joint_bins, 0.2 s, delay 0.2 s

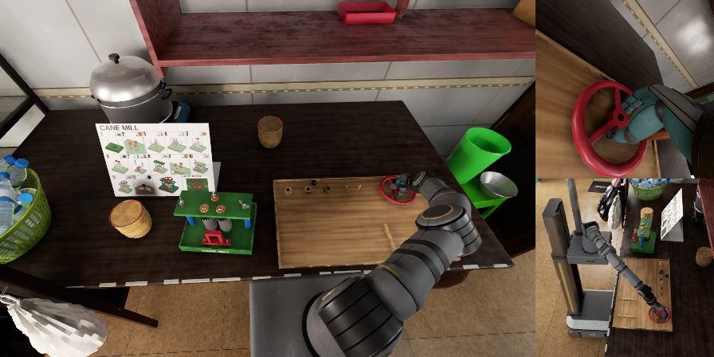R joints 62 83 34 51 -31 19 -17, 524 -414 765, 1 -1 -100, 92 -40 1, 41, tips 13 13 104, 18 66 105, 4 66 106. Torso joints 578. Base. Camera 15 152 1543, 61 -4 -79, -7 -100 0

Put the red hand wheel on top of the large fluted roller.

128 128 128 128 128 128 128 97 128 131 128 128 125 128 128 124 128 128 128 128 128
